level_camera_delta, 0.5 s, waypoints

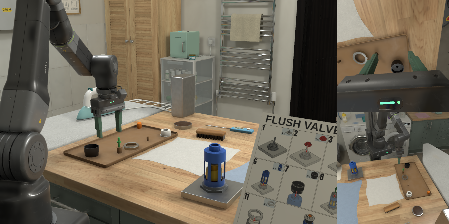R -207 422 1317, 1 100 0, -68 0 -73, 73. Base. Camera 1395, 0 26 97, 100 1 0

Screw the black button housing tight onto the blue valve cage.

R427528555500390501500 B500500500
